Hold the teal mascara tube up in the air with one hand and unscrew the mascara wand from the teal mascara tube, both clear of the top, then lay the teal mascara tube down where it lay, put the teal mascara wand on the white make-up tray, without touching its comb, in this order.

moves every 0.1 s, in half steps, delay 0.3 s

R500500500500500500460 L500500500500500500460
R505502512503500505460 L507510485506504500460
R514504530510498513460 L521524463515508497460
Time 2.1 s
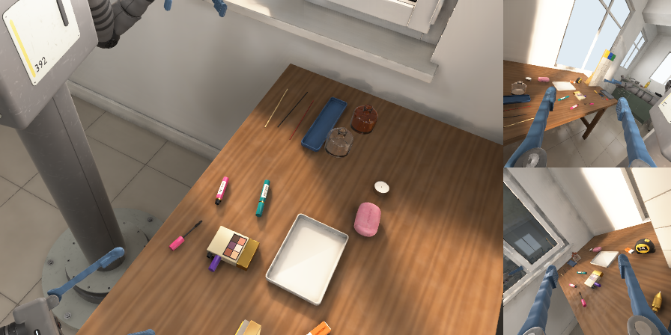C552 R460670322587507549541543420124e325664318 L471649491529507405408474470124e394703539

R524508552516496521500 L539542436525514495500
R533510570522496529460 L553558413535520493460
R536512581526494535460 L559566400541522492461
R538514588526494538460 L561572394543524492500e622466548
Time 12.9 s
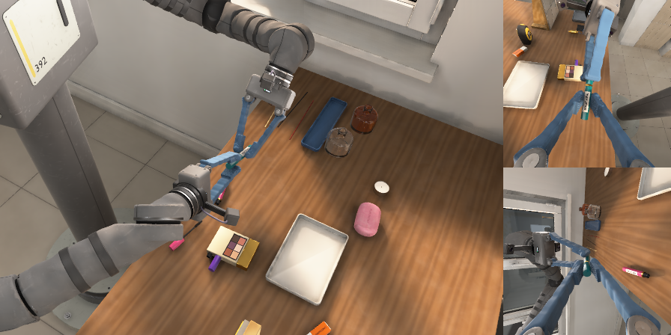C552 R497683401549534580521585451013e393664307 L502687409463571439415500552013e482667515

R500502500427450383500
R498502499427450383500
R498500499427450383500
R500500500427450383500
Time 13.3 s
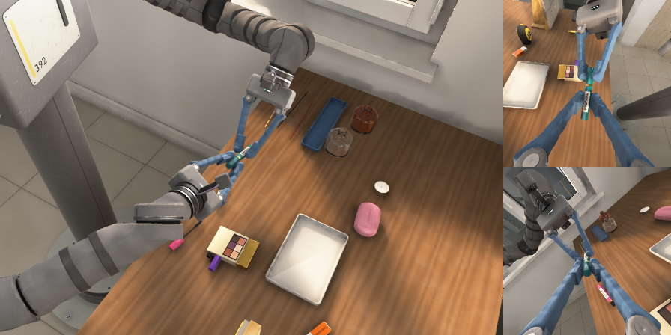C552 R497683401549534580575530442013e393665307 L502687409463571440415500552013e482667515

R500500500427448383500
R500500500427448383500
R500502500428448384500
R500502500428448384500
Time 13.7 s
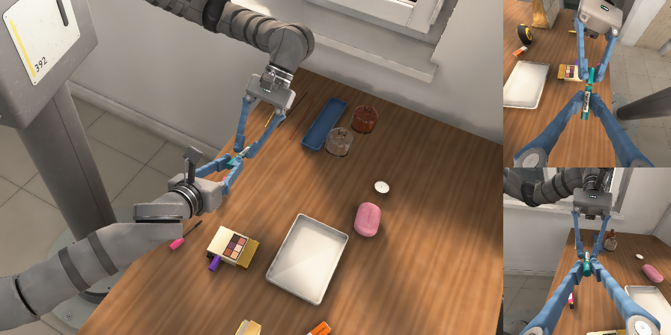C552 R497683401549534580584457467013e393665308 L502687409464571439414500552013e482667515

R500502500428450384500
R500500500440458401500
R500500500459472434500
hold
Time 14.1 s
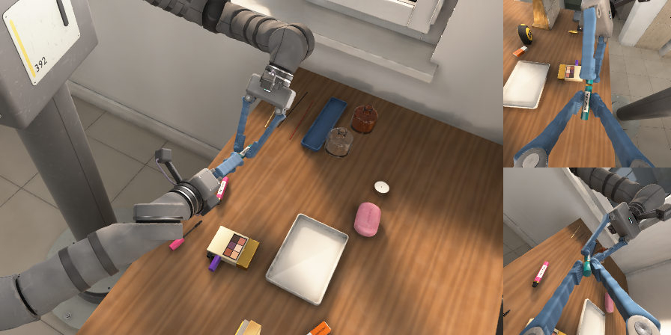C552 R497683401549534580542410513013e393666308 L502687409464571439414500551013e482667515

hold
hold
hold
hold
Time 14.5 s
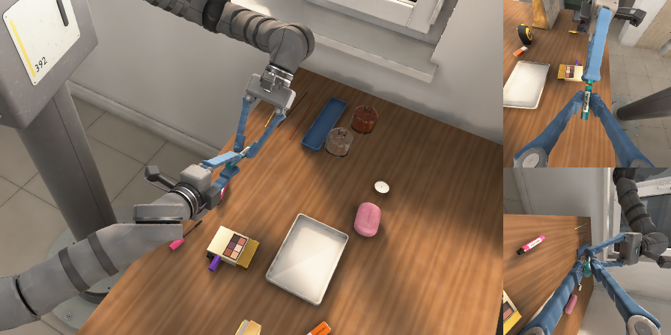C552 R497683401549534580505407536013e392667308 L502687409464571439414500552013e482667515

R500500500499500502515
hold
hold
hold
hold
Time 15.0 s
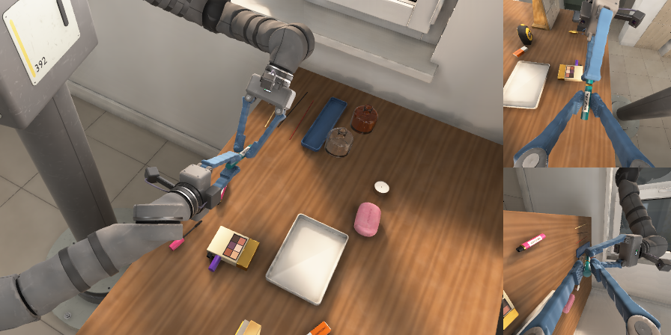C552 R497683401549534580504407537013e392666308 L502687409463571439414500552013e482667515

R500500500
R500500500513508519500
R500500500534522553500
R500500500552536584500
R500500500564546604500
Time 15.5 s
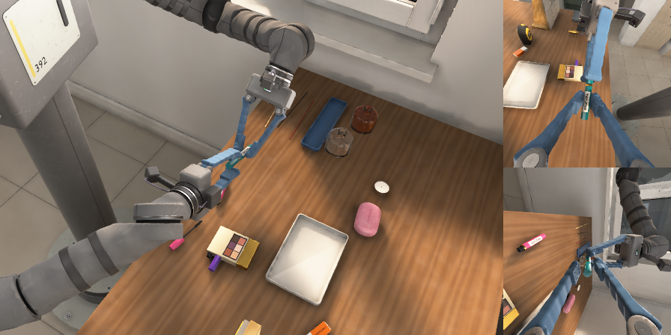C552 R497683401549535580505407537028e393666308 L502687409463571439414500552013e482667515

R500500500569548614500
R500500500571550618500
R500500500572550619500
R500500500571550618500
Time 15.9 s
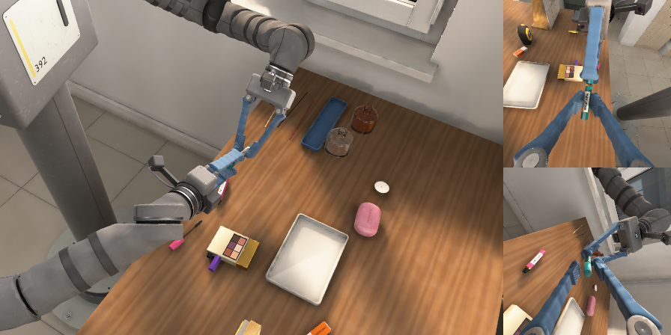C552 R497683401549534580549413507028e393666308 L502687409463571439414500552013e482667515

R500500500572550616500
R500500500572550616500
R500500500573552617500
R500502500572552619500
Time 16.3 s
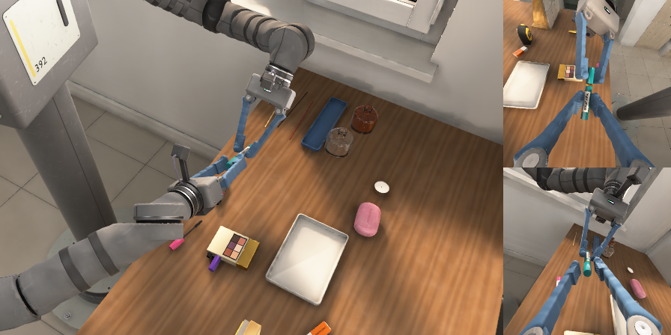C552 R497683401548535580586465463028e393665308 L502687409463571439414500552013e482667515

R500500500572550619500e502488494
R500500500571550618500
R501500498572550616500
R500500500571550618500
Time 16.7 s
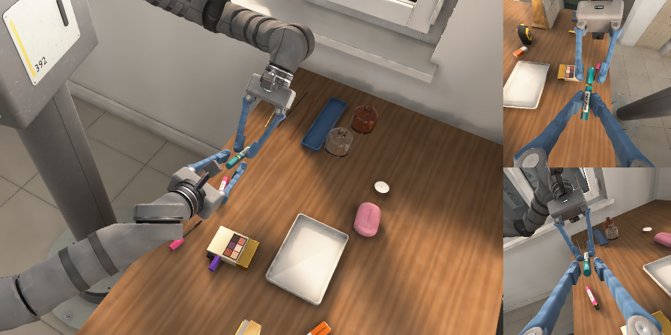C552 R497684401549534580571538441028e393665307 L502687409463571439414500552013e482667515

R500500500572550619500
R500500500572550619500
R500500500572552619500
R500500500571552618500
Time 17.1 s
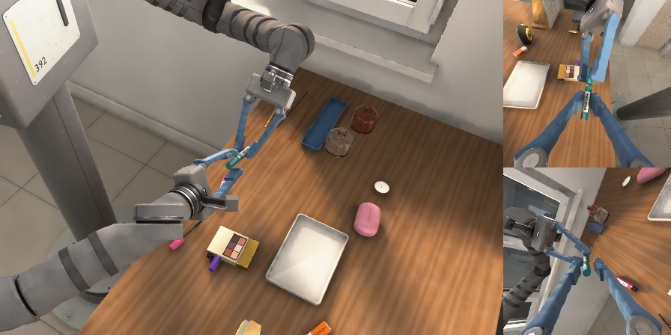C552 R497684401548534580514588454028e393663307 L502687409463571439414500552013e482667515

R500500500572550616500
R500500500572550616500
R500500500573550617500
R500500500572550619500
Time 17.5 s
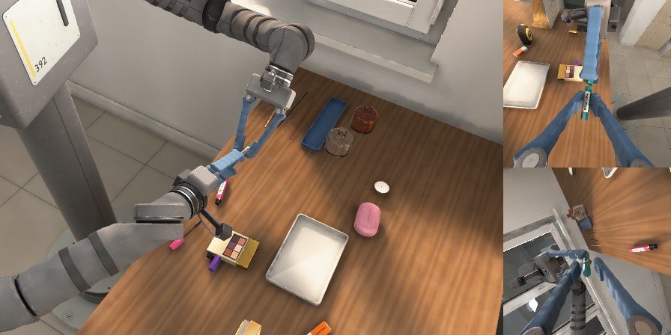C552 R497684401549535580447585495028e394662306 L502687409463571439414500552013e482667515

R500500500572550619500
R500500500571550618500
R500500500571550618500
R500500500572550619500
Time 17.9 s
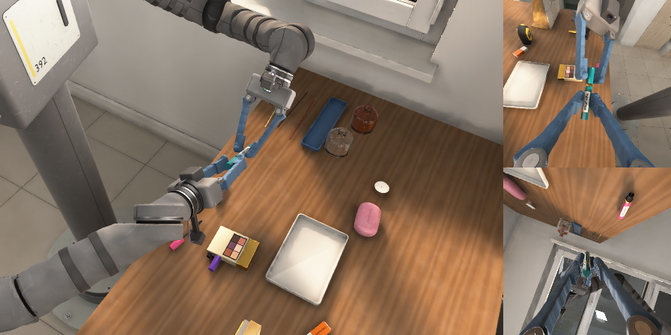C552 R497683401549534581413531539028e394660305 L502687409463571439414500552013e482667515

R500500500560542599500
R500500500539528565500
hold
R500500500508506512500
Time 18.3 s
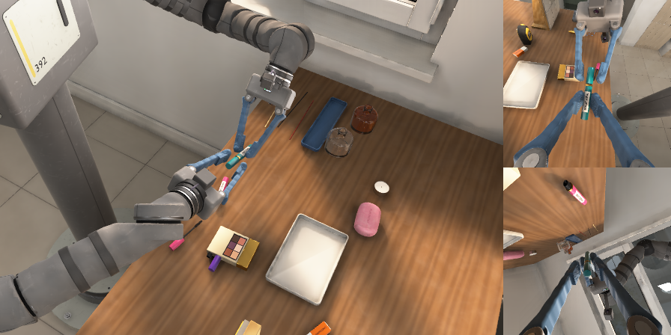C552 R497684401548534580431458559028e395658305 L502687409463571439414500552013e482667515

hold
hold
hold
R500500500500500500472
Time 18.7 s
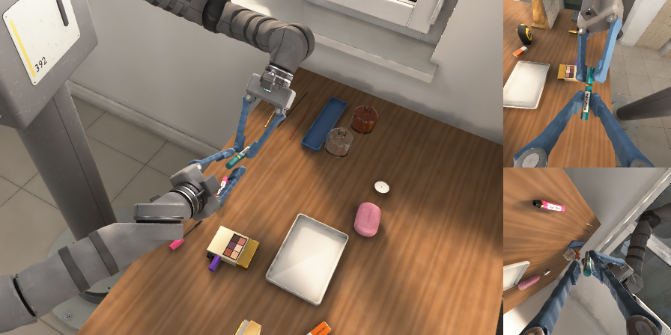C552 R497683401549534580447438558028e395658304 L502687409463571439414500552013e482667515

hold
hold
hold
hold
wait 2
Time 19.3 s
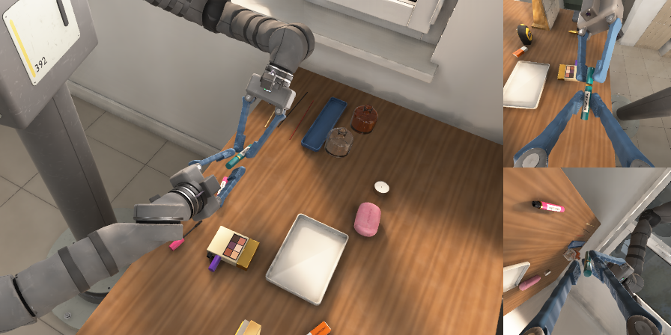C552 R497684401549534580447438558015e395658304 L502687409463571439414500552013e482667515

hold
R500500500489492482500
R500500500469478450500
R500500500451466419500
R500500500438458400500
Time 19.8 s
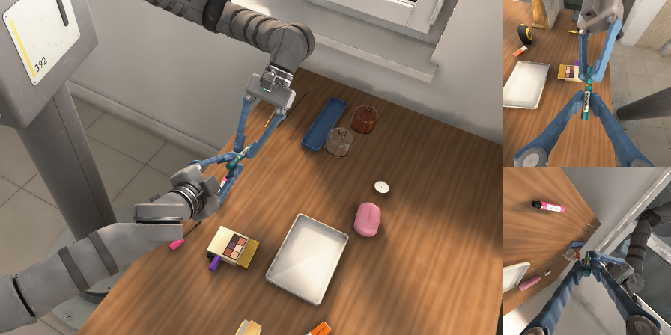C552 R497684401549534580446440559013e395658304 L502687409464571439414500552013e482667515

R500498500434454392500
R498500499431452389500
R498500499431452389500
R498500499431452389500
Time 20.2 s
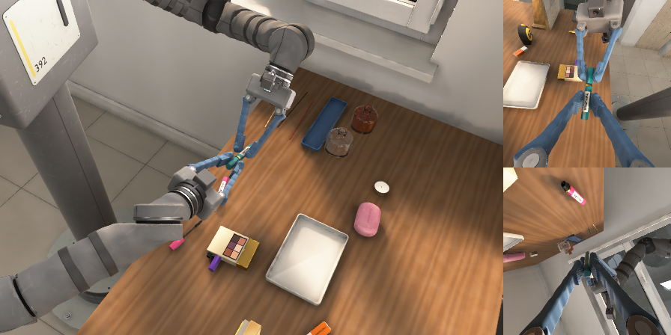C552 R497684401549534580417490555013e394660305 L502687409463571439414500552013e482667515

R499500502431452389500
R499500502431452389500
R499500502431452389500
R497500500431452389500
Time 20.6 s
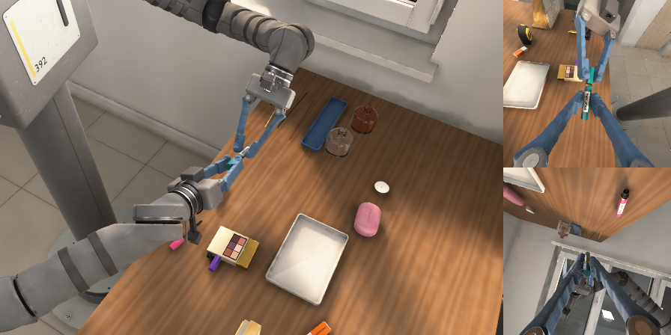C552 R497683401549534580421557524013e394662306 L502687409463570439414500552013e482667515

R498500499430452388500
R498500499430452388500
R498502499430452388500
R500502500431452389500 L502498501
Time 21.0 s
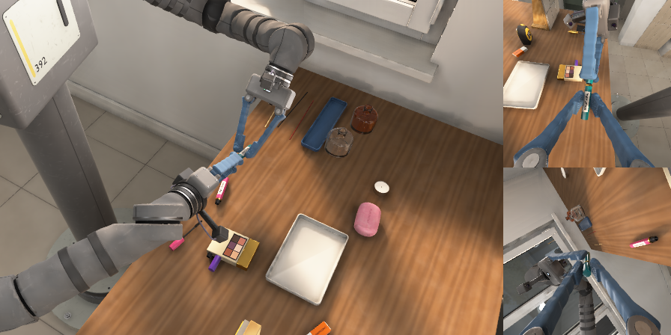C552 R497683401549534580469593480013e393663306 L502687409463571439415500552013e482667515

R500502500431452389500
R498502499431452389500
R498502499430452388500
R498502499430454388500
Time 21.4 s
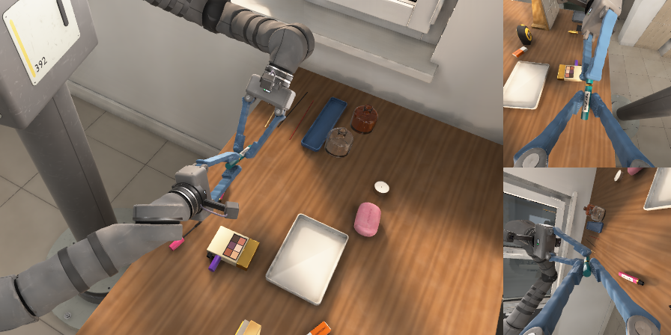C552 R497683401549534581534578447013e393664307 L502687409463571439415500552013e482667515

R500502497430454388500
R500502497430454388500
R500500497438458400500
R498498493450466420500
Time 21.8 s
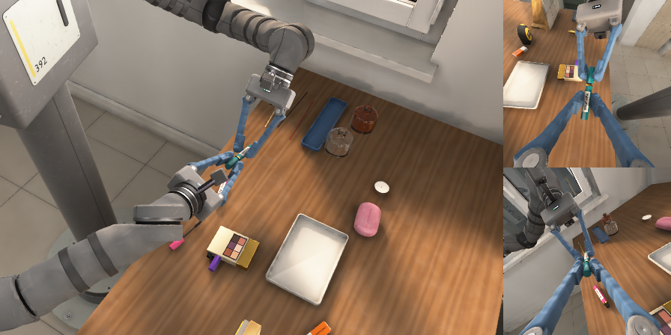C552 R497683401549534581580520443013e392665308 L502687409463571440415500552013e482667515

R496496492466476447500
R497498495481486470500
hold
hold
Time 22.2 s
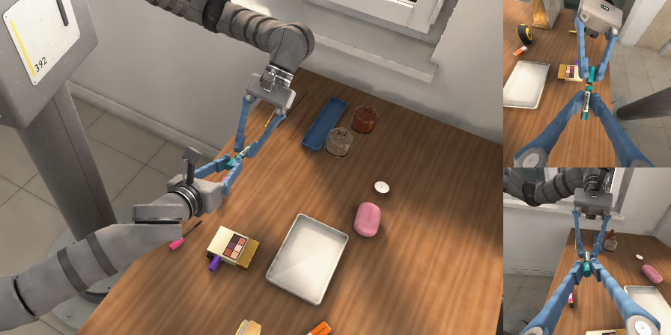C552 R497683400549534580586466463013e392665307 L502687409464571439414500552013e482667515

hold
hold
hold
R501500498500500500515
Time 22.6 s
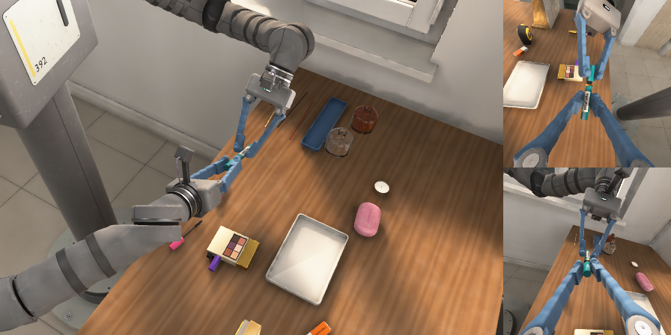C552 R496683400548535580585459467013e392665307 L502687409464571439414500552013e482667515

hold
hold
hold
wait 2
R499500502493504502500
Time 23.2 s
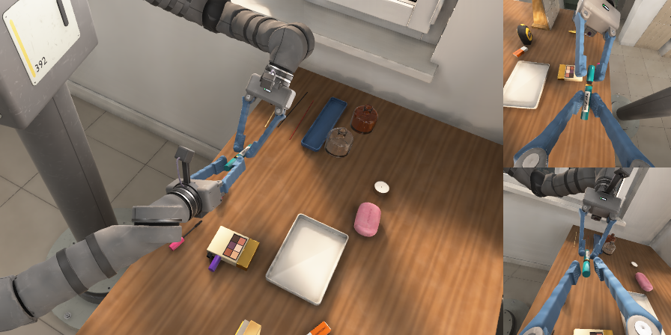C552 R497683400548535580585459467028e392665307 L502687409463571439414500552013e482667515

R499500502479510509500
R497500500467516514500
R498500499459520518500
R500500497456522518500
R501498496453524518500
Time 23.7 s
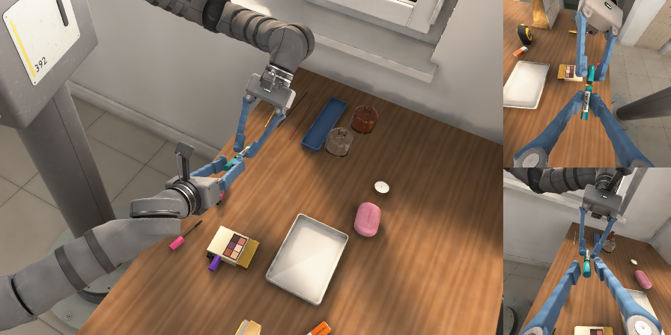C552 R496683400550543576585459467028e394661306 L502687409463571439414500552013e482667515

R504498495453524518500
R504498495453524518500
R504498495453524518500
R501498498453524518500
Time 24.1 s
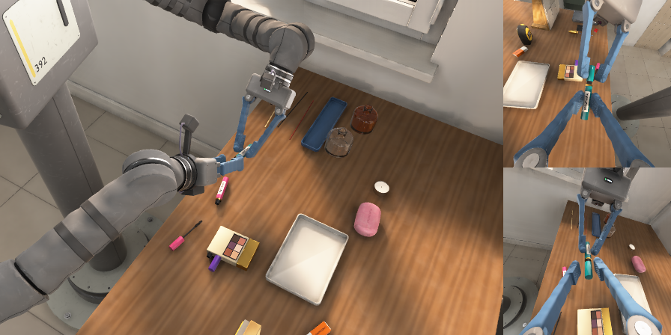C552 R496683400552564557585460467028e403654305 L502687409463571440414500552013e482667515

R501498498453524518500
R501498498453524518500
R501498498452522520500
R500498500452522520500
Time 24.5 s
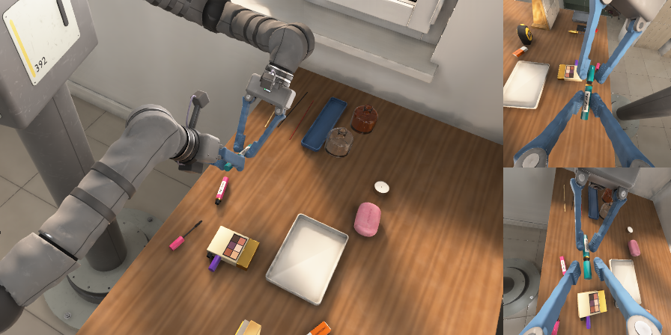C552 R496683400551580532585459466028e418646310 L502687409463571440414500552013e482667515

R500498500459520515500e592412565
R498498499472514511500
hold
hold
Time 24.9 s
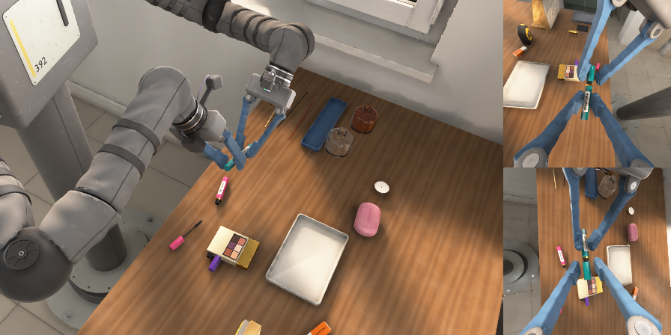C552 R496683400545589506585459466028e435634320 L502687409463571440414500552013e482667515

hold
hold
R500500500500500500480
hold
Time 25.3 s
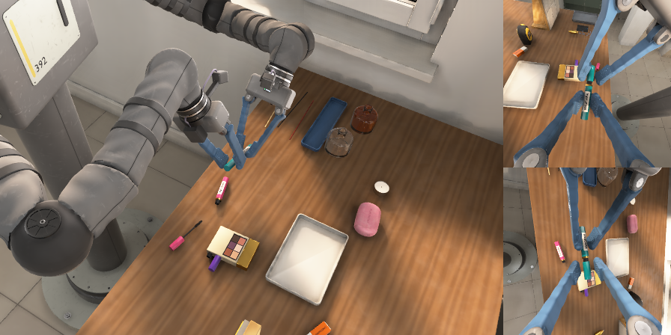C552 R496683400543590499585459466028e438629323 L502687409463571439414500552013e482667515

hold
hold
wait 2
R498500499
R492496488
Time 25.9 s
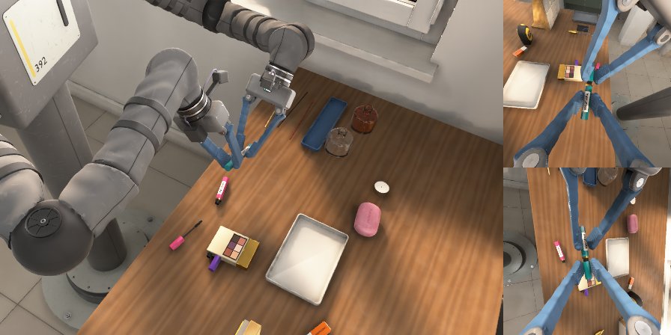C552 R496683400543590498585459466013e438629323 L502687409464571439414500552013e482667515

R482490472
R471480451
R461474435
R453470423
R452470417 L501504498
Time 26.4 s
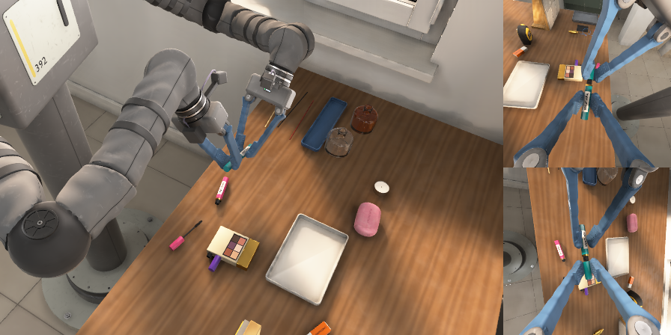C552 R495682397543590498585459466013e435628320 L502687409463571439414500552013e482667515

R469480416504506501500 L510516498507494498500
R492492420510514503500 L520532496512488495500
R527514434517524501500 L529550493521482491500
R557530451523532501500 L538562493525476489500e500504482
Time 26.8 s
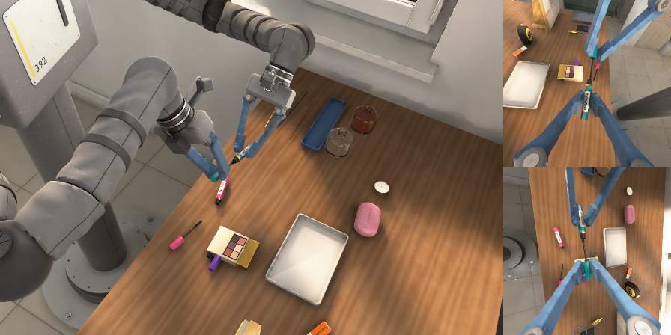C552 R488678385543590499584459466013e423625309 L502687409464571439414500552013e482667515

R578542464526538501500 L543570492529472488500
R588546467527540502500 L546576492530470486500
R591548470528540501500 L546578492530470486500
R593550471528538501500 L545580494529472488500
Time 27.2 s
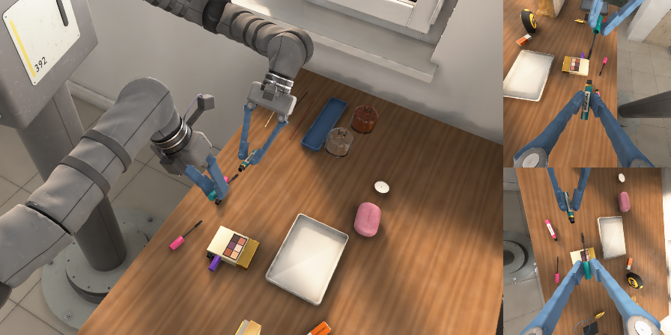C552 R492680376542591502580464452013e418630306 L506694408472578444410499543013e482667512

R591552473527538499500 L536580494523478488500
R593550471527540499500 L527580496518484491500
R591550473527540499500 L517574499
R593550471527540499500 L508564499505494497500e483528489
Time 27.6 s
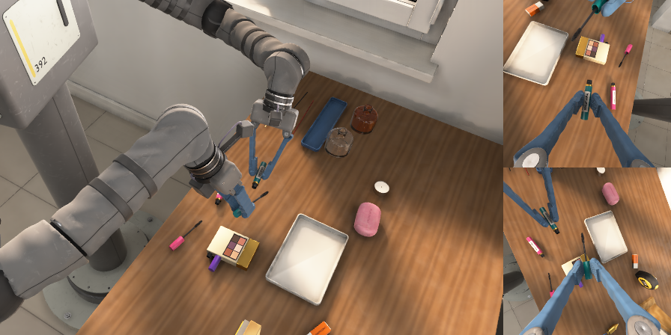C552 R506687371541591507568475431013e420638309 L514707407485588454404499528013e483667507

R593550471528540501500 L503550500
R590552474527540499500 L500536500
R579562478524534499500 L500522500
R562574482520528498500
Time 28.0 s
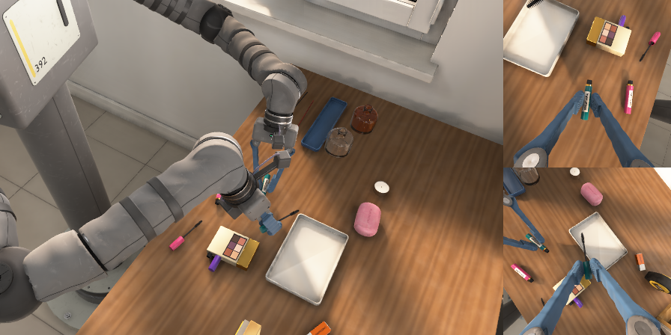C552 R521695366542590511551487415013e424645314 L516718406490591459403500523013e481670505

R542576488
R522568495
R510546498
hold
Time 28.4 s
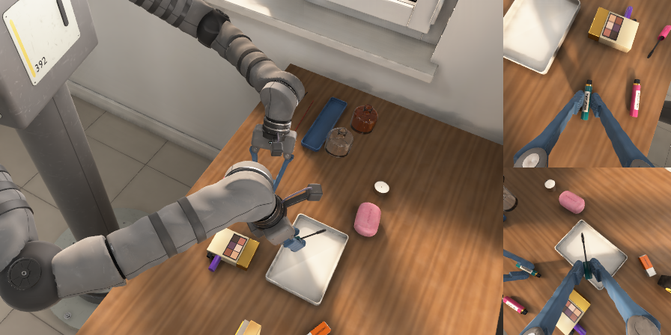C552 R533705363544589515536499407013e428652320 L516722407491591459403500522013e480672505

R500510500
hold
hold
hold
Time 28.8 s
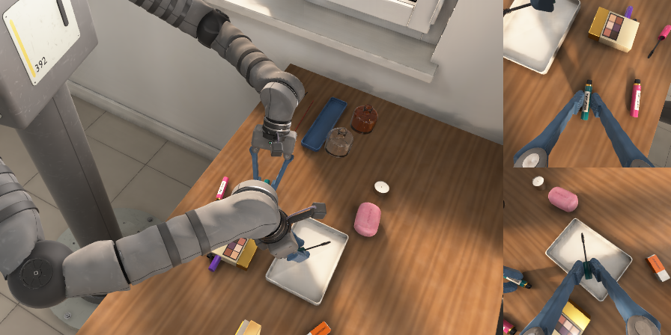C552 R535712362545588516533500406013e428655322 L516722406491591459403500522013e480672505

L500500500500500500523
hold
hold
hold
hold
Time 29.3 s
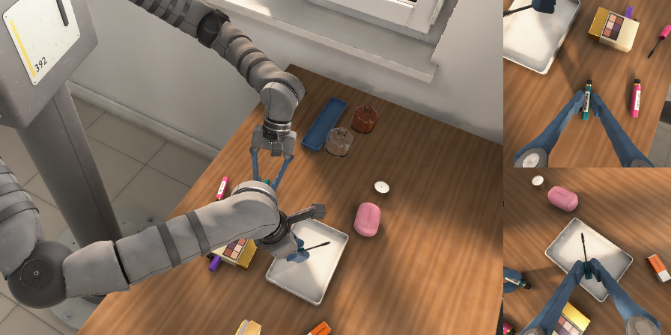C552 R535712362545588516533500406013e428655322 L516722406491591459403500522014e480672505

hold
R500502500 L500498500
R500516500 L500482500
R500532500 L500460503
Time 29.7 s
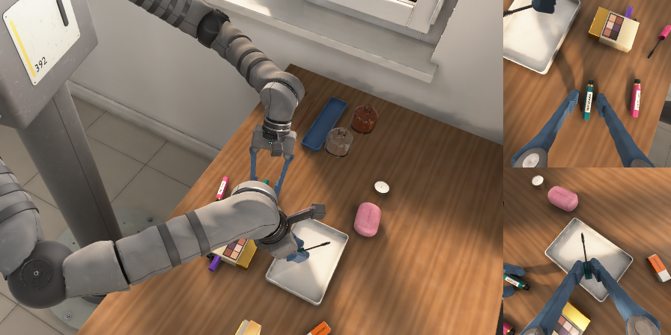C552 R535712362545588516533500406013e428655322 L516722407491591459403500522036e480672505

R500540500 L502432510
R500540500 L504412520
R501530498 L507398529
R500524500 L509394536e524452531
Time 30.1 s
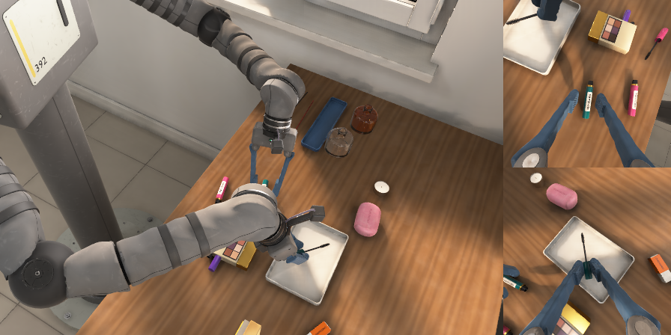C552 R535716362545588516533500406013e427657322 L516717407491591459402500522036e481670506

L509400539
L506416534
L505442522
hold
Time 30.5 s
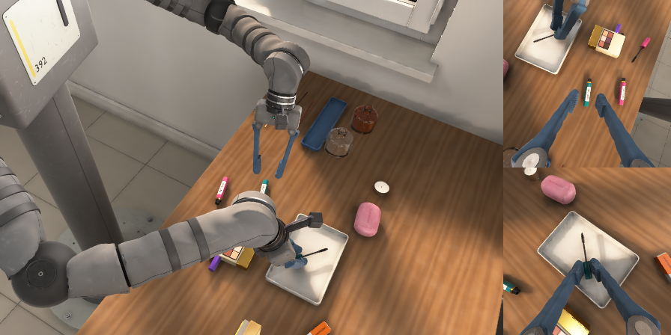C552 R535720362545588516533500406013e427659323 L517701412491591459402501522036e485662510

hold
hold
hold
hold
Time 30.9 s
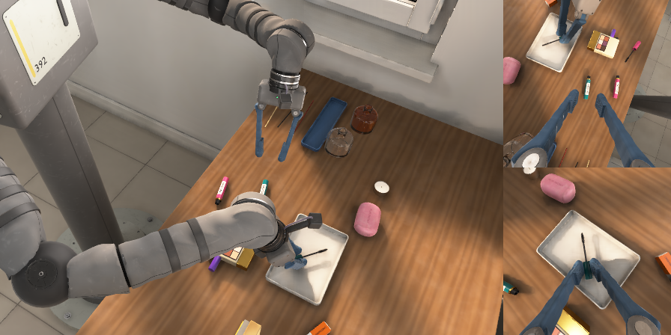C552 R535721362545588516533500406013e427659323 L518694415491591459403500522036e487658512

R500500500500502500517
hold
hold
hold
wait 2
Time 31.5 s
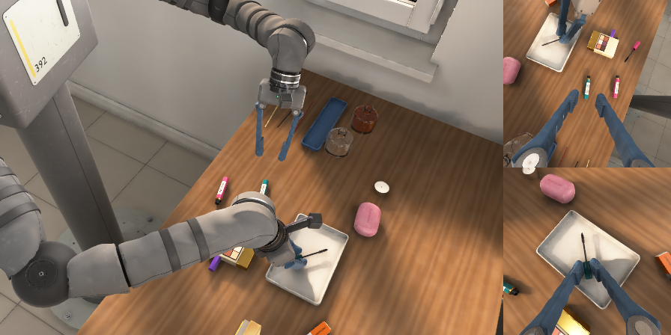C552 R535720362545588515532500405014e427659323 L518694415491591459403500522036e487658512

R500490500
R500472500
R494446498
R485422496e492470475
R474406491
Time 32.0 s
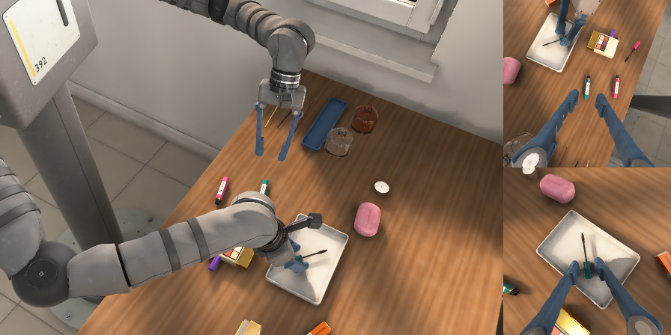C552 R535720362545588515532500405030e427659323 L518694415491591459403500522036e487658512

R464396487
R459400486
R459408486
R468432488
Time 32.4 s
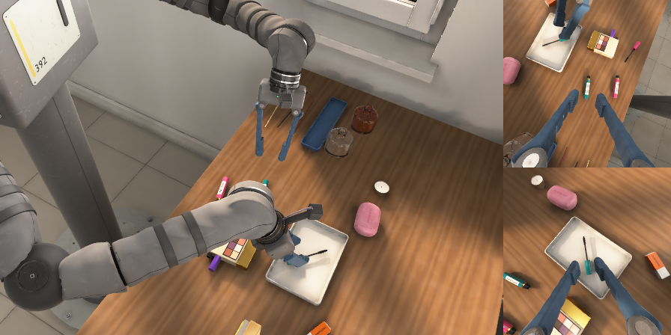C552 R532708362546588515532499405030e425653318 L518694415491591459403500522036e487658512

R480458493
hold
hold
R500498500
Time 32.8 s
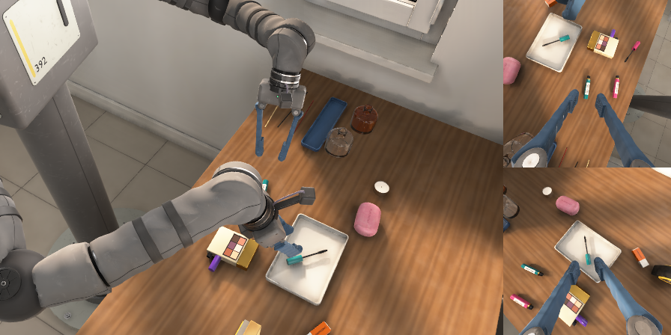C552 R526694359546588515532499405030e422647313 L518694415491591459403500522036e487658512

hold
hold
hold
hold
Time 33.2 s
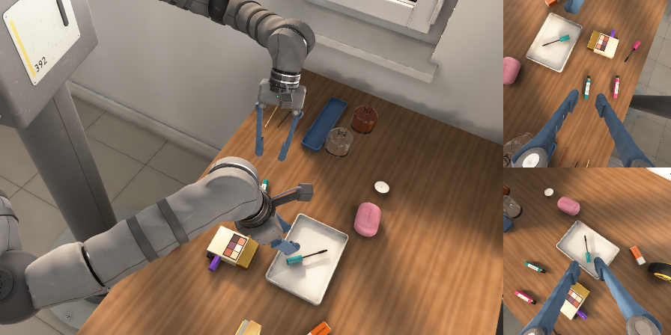C552 R526693359545588515532500405030e422647313 L518694415491591459403500522036e487658512

hold
hold
hold
hold
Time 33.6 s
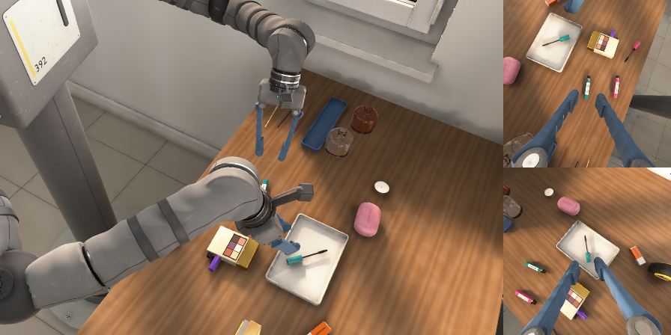C552 R526693359545588515532500405030e422647313 L518694415491591459403500522036e487658512

hold
hold
hold
hold
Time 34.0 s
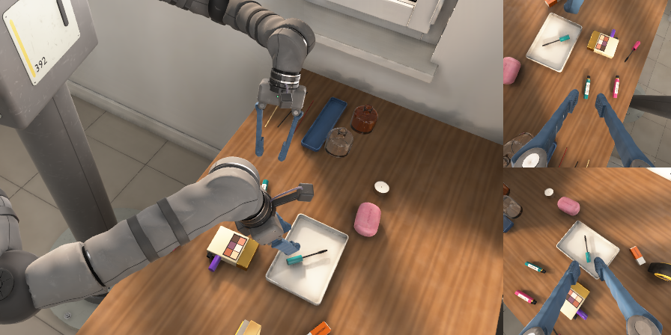C552 R526693359545588515532500405030e422647313 L518694415491591459403500522036e487658512

done
